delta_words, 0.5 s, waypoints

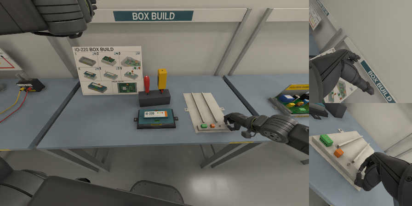R 374 471 273, -2 100 9, -16 -9 98, 1, tips 15 28 90, 16 47 92, 6 36 59, -8 34 53, -18 33 48. L -159 14 446, 52 1 85, 85 -4 -52, 81, tips 13 10 103, 18 -89 104, 3 -89 105, -11 -90 102, -24 -88 86. Base. Camera 498, 0 74 67, 100 0 0

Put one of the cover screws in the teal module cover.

R left 37 up 46 away 5 tipaway 0 close 1t500502499i501499499m500500501r500500501l500500501 L right 0 tipaway 0 B500500500
